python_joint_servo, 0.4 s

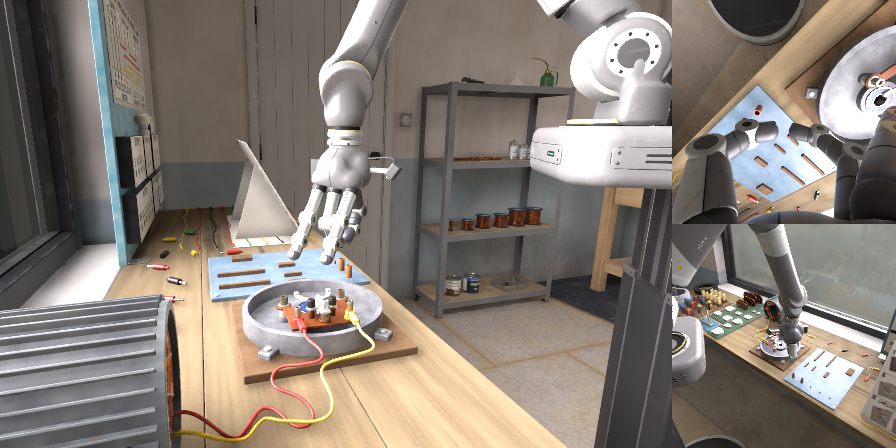R joints 4 34 15 123 -27 29 -58, 496 74 84, 1 0 -100, 22 98 0, 12, tips 0 -19 158, 30 125 157, 0 16 160, -30 122 159. Torso joints 901. Base. Camera 339 792 286, 22 -95 -22, -97 -23 0
arm.servo_j([0.065, 0.586, 0.264, 2.148, -0.477, 0.508, -1.004])
arm.gripper.move(0.012)
arm.move_thumb(0.000, -0.019, 0.158)
arm.move_index(0.030, 0.125, 0.157)
arm.move_middle(0.000, 0.016, 0.160)
arm.move_ring(-0.030, 0.122, 0.159)
torso.move(0.901)
base.move(0.000, 0.000, 0.000)

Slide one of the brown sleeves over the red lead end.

arm.servo_j([0.183, 0.648, 0.195, 2.090, -0.418, 0.493, -0.959])
arm.move_index(0.030, 0.124, 0.157)
arm.move_ring(-0.030, 0.126, 0.156)
